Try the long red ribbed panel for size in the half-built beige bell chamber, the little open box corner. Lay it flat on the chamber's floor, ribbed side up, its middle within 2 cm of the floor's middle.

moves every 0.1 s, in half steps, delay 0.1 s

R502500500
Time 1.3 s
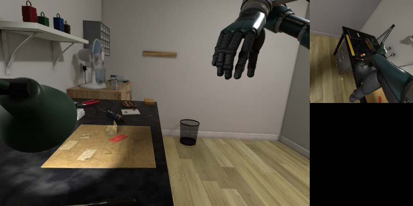C513 R547502350500600501434500425096t515488623i521606624m504606625r487607622l472604602e600445442

Rm500498500
Ri498500500m500481499r500489501l500498501
Ri496500500m500456485r500458494l502476507
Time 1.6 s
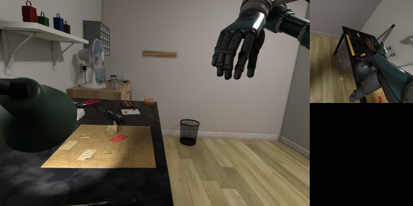C513 R547502350500600501434500425096t515488623i521606624m504602625r487605622l472604602e600445442

Ri495500500m502444462r502436467l506446496
Rm502457456r503448447l507438468
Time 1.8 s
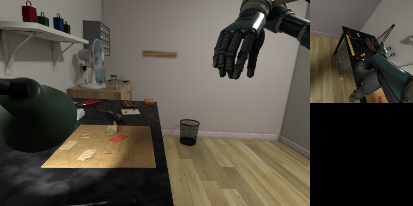C513 R547502350500600501434500425081t515488623i518606624m504563611r488564615l474579609e600445442

Ri498500500m502481468r502477454l504461454
Rr501496475l502488462
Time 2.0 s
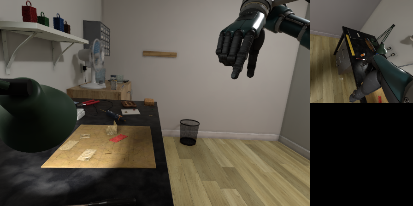C513 R547502350500600501434500425071t515488623i516604624m506544582r490540574l478538578e600445442

Rm500499494r500500493l500501483
Rm500500495r500500498
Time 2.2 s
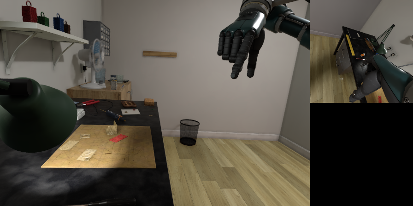C513 R547502350500600501434500425072t515488623i516605624m506544578r490540568l478539562e600445442

R502502498r500500498
R502514498l501500499e500518500
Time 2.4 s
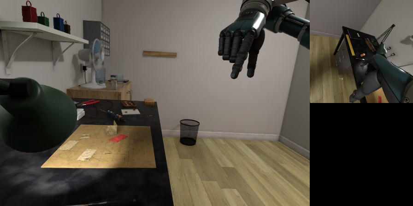C513 R547502350500600501434500425072t515488623i516605624m506544575r490540567l478539561e600445442

R504532499e500536502
R502546500e500546502
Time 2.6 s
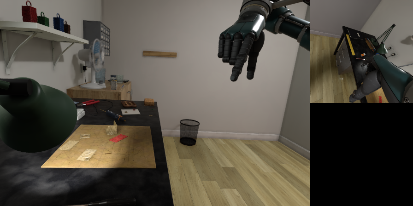C513 R547505350500600501434500425072t515488623i516605624m506544574r490540566l479539560e600448442

R502554500e498546500
R502550498e498546500
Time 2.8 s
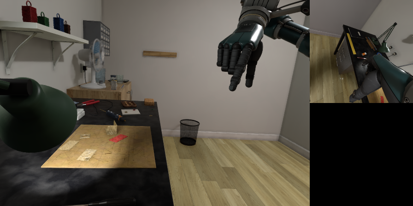C513 R547511350500600501434500425072t515488623i516605624m506544574r490540566l479539560e600453442

R504544497e500546500
R504542499e500546502
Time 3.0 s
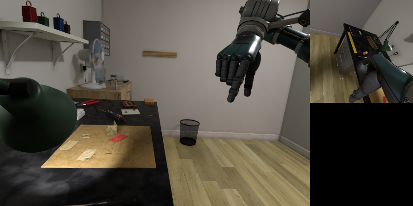C513 R547516350500600501434500425072t515488623i516605624m506544574r490540566l479539560e600457442

R502538500e500544502
R502538500e500542500
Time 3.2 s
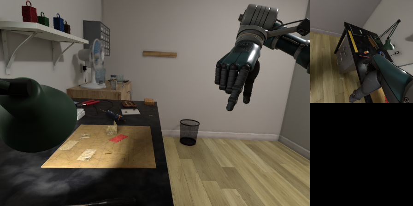C513 R548520350500600501434500425072t515488623i516605624m506544574r490540566l479539560e600462442

R502540498e500544500
R502534498e500546502
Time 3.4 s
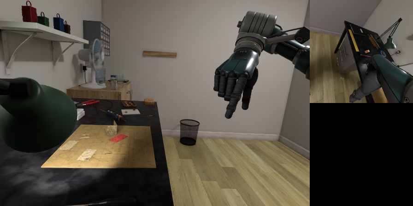C513 R548525350500600501434500425072t515488623i516605624m506544574r490540566l479539560e600466442

R502520500e502536502
R502504500
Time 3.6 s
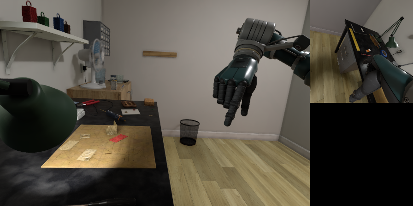C513 R547527350500600500434500425072t515488623i516605624m506544574r490540566l479539560e600470442

hold
hold
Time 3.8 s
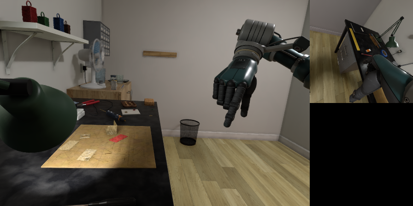C513 R547527350500600500434500425072t515488623i516605624m506544574r490540566l479539560e600470442

hold
hold
R494504503498504500500t500505501i499495501
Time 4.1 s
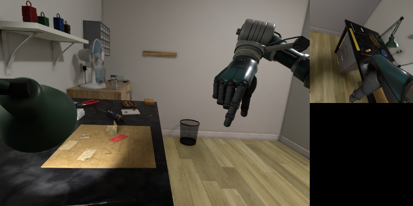C513 R547527350500600501434500425072t515488623i516605624m506544574r490540566l479539560e600470442

R486506511498510502500t500511501i499489501
R471506519498522502500t500511501i500489501
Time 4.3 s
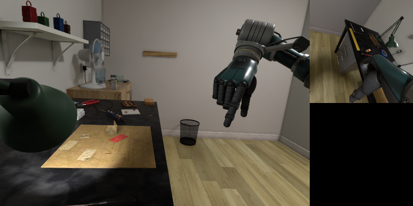C513 R546528351500600500433500426067t515490624i515602625m506544574r490540566l479539560e601470442

R456506528500530500500t500511500i500488497
R436510542500534500500t500510495i500487488
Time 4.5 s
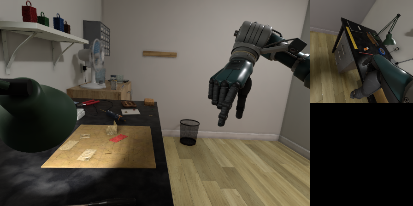C513 R543528353499600499426499432055t515498624i515594625m506544574r490540566l479539560e601468441

R422510550500536500500t500512488i501486483
R416512553500536500500t500512483i501489486
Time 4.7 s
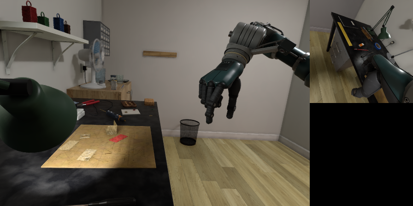C513 R535529358500600499418499442043t515506622i515583618m506544574r490540566l479539560e601467440

R416512553500534502500t501509486i501497493
R416514553500534502500i500498498e477496484
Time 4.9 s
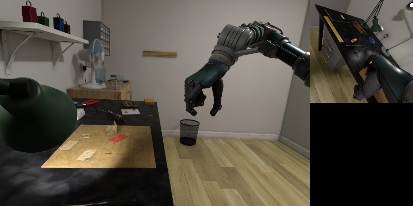C513 R526531364500600499412500453032t516514611i516577608m506544574r490540566l479539560e599467439

R416512555500536502500t499500500i500498499
R416514555502536500500t500504500i501494499m500500498r500500498l500500498
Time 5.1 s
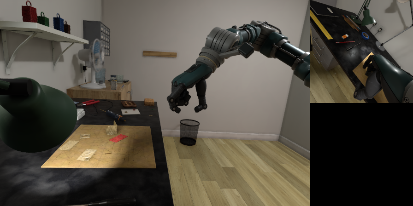C513 R517532370499600499407499464028t516517607i516577608m506544574r490540566l479539560e596466437

R416516553502534500500t500502500i500499500m501500500r500501500l500500499
R418516553500534502500t501506498i501497500m500500498r500500499l500500499
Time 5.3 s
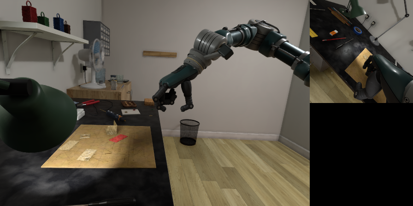C513 R508534376500600500403500477026t516518608i517573607m506544573r490540565l479539559e592468435

R418516553500534502500t500500499i499503501m500500501r500500501l500500501
R418518555500536502500e453522474
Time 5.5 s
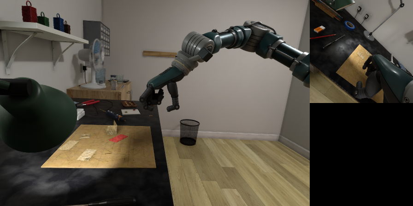C513 R499535382499600500401499489023t516520607i517573607m506544573r490540565l479539559e588470433

R418524555500536500500e450528472
R420526553500534500500
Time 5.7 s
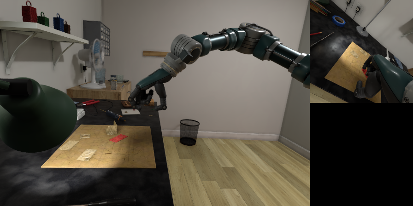C513 R490538388500600500400500502025t516519606i516575608m506544574r490540566l479539560e583472430

R420530551500534502500
R424538550502536502500
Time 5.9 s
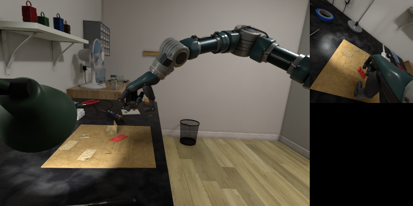C513 R482541393500600500401500514026t516519606i516576608m506544574r490540566l479539560e578477428

R429544549502536502500e445556463
R448548540500536502500e452540460
